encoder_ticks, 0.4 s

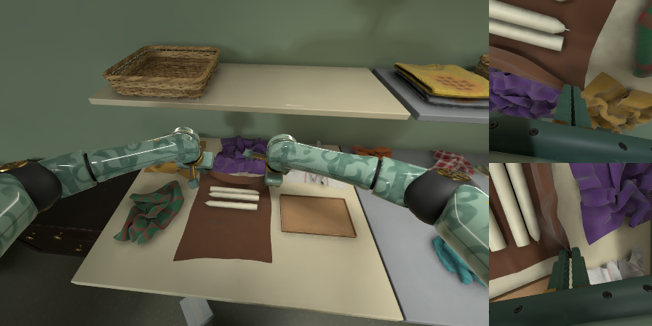R joints 75 15 -91 77 73 -76 0, 577 -30 892, 40 11 -91, 91 1 40, 6. L joints 70 37 -83 88 72 -79 80, 582 201 893, 41 -1 -91, 0 100 -1, 2. Torso joints 368. Base. Head 6 46. Camera 136 8 1406, 69 7 -72, 10 -100 0
2906,2220,1013,2929,2883,1184,2044,6,2847,2468,1107,3049,2869,1153,2954,2,368,0,0,2048,2112,2569

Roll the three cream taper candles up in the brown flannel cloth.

2911,2223,1011,2943,2887,1169,2057,7,2849,2474,1108,3061,2873,1147,2960,2,368,0,0,2048,2112,2570
